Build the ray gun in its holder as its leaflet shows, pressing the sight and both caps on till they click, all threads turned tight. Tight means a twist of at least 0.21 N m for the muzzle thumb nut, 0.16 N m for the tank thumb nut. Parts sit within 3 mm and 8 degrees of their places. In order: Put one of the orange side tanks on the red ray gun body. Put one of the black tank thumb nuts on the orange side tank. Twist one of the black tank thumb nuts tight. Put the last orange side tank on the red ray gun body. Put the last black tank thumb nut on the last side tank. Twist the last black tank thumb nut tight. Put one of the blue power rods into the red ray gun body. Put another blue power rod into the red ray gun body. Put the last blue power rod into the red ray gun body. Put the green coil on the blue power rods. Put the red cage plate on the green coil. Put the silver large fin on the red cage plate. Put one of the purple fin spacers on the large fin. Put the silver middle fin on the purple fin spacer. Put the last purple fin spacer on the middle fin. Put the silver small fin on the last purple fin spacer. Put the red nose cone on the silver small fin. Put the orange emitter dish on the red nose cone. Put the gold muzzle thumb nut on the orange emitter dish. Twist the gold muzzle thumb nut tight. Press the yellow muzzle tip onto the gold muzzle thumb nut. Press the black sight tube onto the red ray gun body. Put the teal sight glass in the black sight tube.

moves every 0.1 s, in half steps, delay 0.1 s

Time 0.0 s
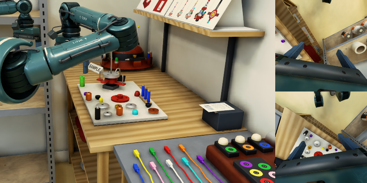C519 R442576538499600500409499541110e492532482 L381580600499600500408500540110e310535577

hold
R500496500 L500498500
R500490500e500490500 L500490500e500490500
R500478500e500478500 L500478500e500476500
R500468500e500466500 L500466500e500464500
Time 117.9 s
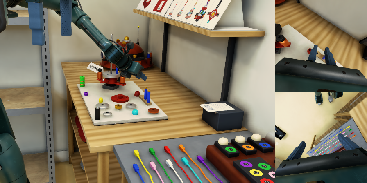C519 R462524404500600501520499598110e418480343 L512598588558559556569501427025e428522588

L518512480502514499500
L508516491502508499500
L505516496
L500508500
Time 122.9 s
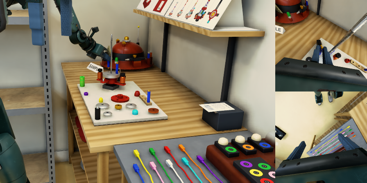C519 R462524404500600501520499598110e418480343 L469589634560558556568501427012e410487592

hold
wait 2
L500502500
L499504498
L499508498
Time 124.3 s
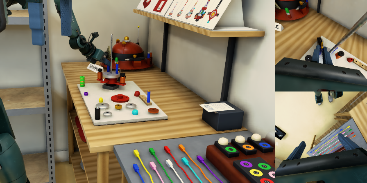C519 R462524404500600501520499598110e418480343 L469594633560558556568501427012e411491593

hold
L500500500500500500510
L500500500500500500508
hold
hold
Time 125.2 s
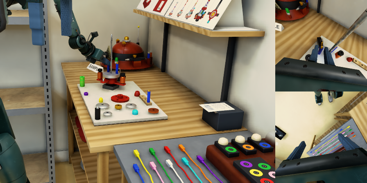C519 R462524404500600501520499598110e418480343 L467592632560558556568501427024e411489592

L484480461
L502490446498498501500
L521500434498498504500
L536510421497498505500
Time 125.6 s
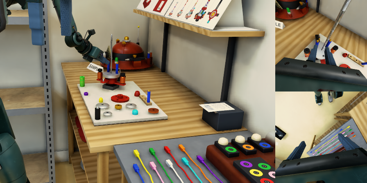C519 R462524404500600501520499598110e418480343 L467590621558559556569501427026e410486592

L543514410495496504500
L549514405495496504500
L551514408494498505500
L561514414494498505500
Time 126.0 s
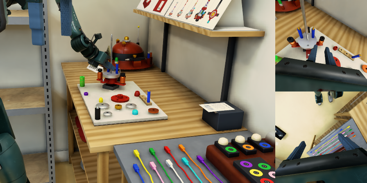C519 R462524404500600501520499598110e418480343 L477593602555563555570501429026e413494593

L569514420495496504500
L578514431495496504500
L587514442495496504500
L591514451494498505500
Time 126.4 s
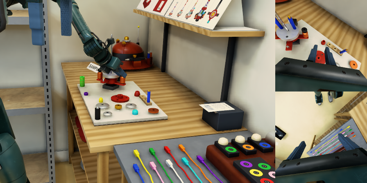C519 R462524404500600501520499598110e418480343 L492596587551566555573501431026e420510592

L595514458494498505500
L592512463495498504500
L584510464497498503500
L570510471497498503500e546548467
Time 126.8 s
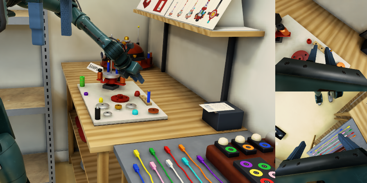C519 R462524404500600501520499598110e418480343 L511599578548570553574501432026e429526586

L550510479e538528474
L530514489e520520483
L512516495e510514490
L502512499
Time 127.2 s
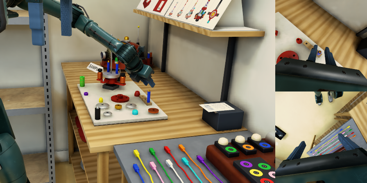C519 R462524404500600501520499598110e418480343 L519602575547571553574501433026e434531581

hold
hold
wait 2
L498512501
L498524501
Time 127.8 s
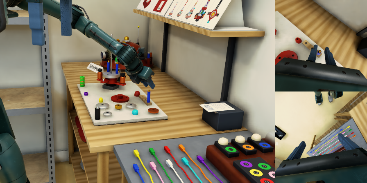C519 R462524404500600501520499598110e418480343 L519602575547571553574501433026e435531581

L498536501
L500540500
L500532500
L500518500
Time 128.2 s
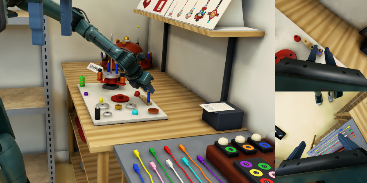C519 R462524404500600501520499598110e418480343 L518610575547571553574501433026e435535579

L500508500
hold
L500500500
L500498500498498501482
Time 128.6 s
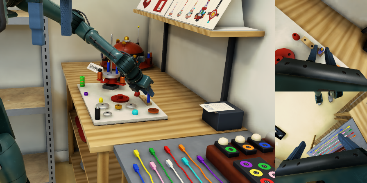C519 R462524404500600501520499598110e418480343 L518611575547571553574501433026e435536579

hold
L501500502500500500500
hold
hold
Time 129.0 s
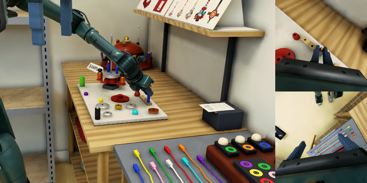C519 R462524404500600501520499598110e418480343 L518611575547571553574501433012e436536579

hold
L500498500
L500488500
L498474501
L491466508
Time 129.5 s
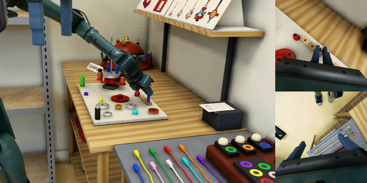C519 R462524404500600501520499598110e418480343 L518609575546571553574501433012e435534580

L481464515
L464468535
L447474552
L433474563
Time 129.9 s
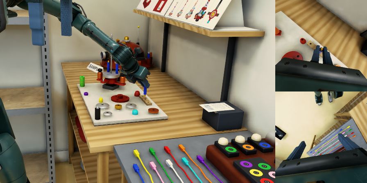C519 R462524404500600501520499598110e418480343 L511602582547571553574501433012e429525586

L427474565
L425472567
L424472568
L425472569
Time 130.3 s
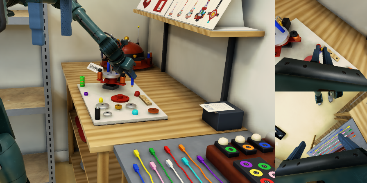C519 R462524404500600501520499598110e418480343 L496596596547571553574501433012e419507592

L427472568
L425472569
L425474567
L432476562
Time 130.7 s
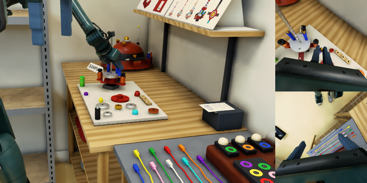C519 R462524404500600501520499598110e418480343 L480590611547571553574501433012e412489592

L441480554
L455488542e475472495
L469498531
L483508517
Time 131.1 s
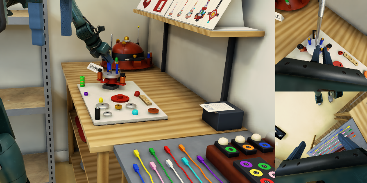C519 R462524404500600501520499598110e418480343 L470587620546571553574501433012e407483591

L492514506
L498512501
hold
hold
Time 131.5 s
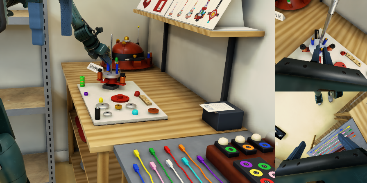C519 R462524404500600501520499598110e418480343 L469589621546571553574501433012e407484591

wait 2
L500504500
L500506497
L499508498
L500510500
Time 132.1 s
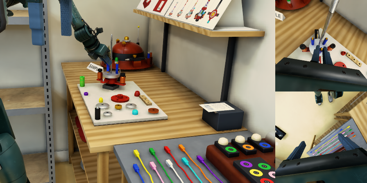C519 R462524404500600501520499598110e418480343 L469590621546571553574501433012e408485592

L500512500
L500512500
L500514500
L502516499
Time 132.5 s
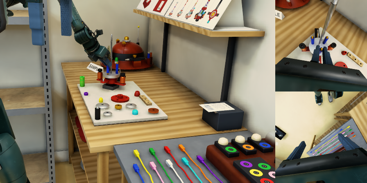C519 R462524404500600501520499598110e418480343 L469592621546571553574501433012e408487592

L502512499
hold
L500502500
hold
L500502500500500500510
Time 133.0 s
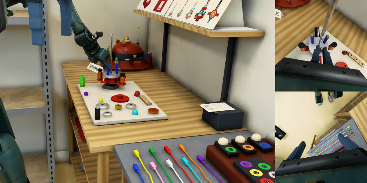C519 R462524404500600501520499598110e418480343 L470594621546571553574501433012e409488592

L500502500500500500507
hold
hold
L499498498
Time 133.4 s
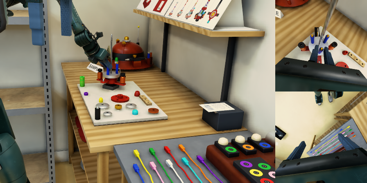C519 R462524404500600501520499598110e418480343 L470594621546571553574501433019e409488592

L492488491
L483476486500500500517
L472468484503498497500
L459468487506496495500
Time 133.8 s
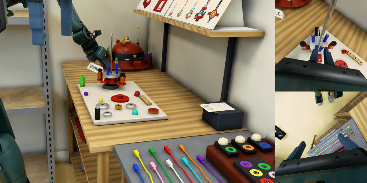C519 R462524404500600501520499598110e418480343 L466590619547570554575501434019e407484591

L441474504511492491500
L428482523517488486500
L423504530522484482500
L428530529524482482500
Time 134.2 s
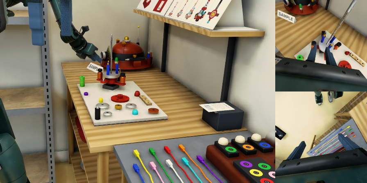C519 R461524404500600501520499598110e418480343 L452587622548559565580501440036e403482591

L432556528527482483500
L436572527527482483500
L447570520524484485500
L459556513520488489500
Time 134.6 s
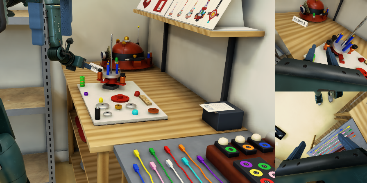C519 R462524404500600501520499598110e418480343 L439600627546540579586500450036e413503594

L475540508512492495500
L488530505
L497516503
L498506501500498500500
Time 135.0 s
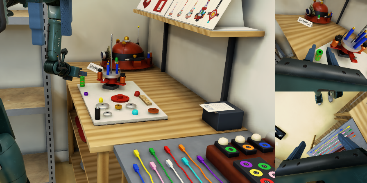C519 R462524404500600501520499598110e418480343 L436606628544535583588501452036e416512593

hold
hold
L500500500
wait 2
L500512500
L499524498
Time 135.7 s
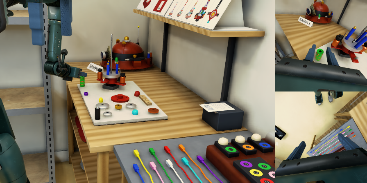C519 R462524404500600501520499598110e418480343 L436606628544534583588501453036e417513592

L499526498
L500518500
L500510500
hold
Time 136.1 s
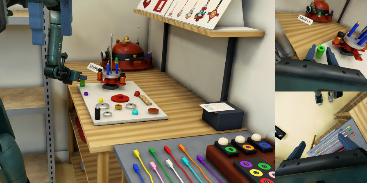C519 R462524404500600501520499598110e418480343 L436611628544534583588501453036e418517591

hold
L500498500500500500479
hold
hold
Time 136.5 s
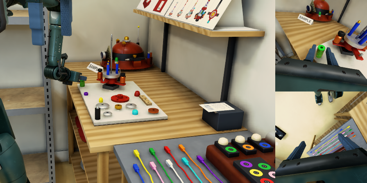C519 R462524404500600501520499598110e418480343 L436611628544534583588501453025e418517591

hold
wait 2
L500498500
L500486500500500500490
L501468502
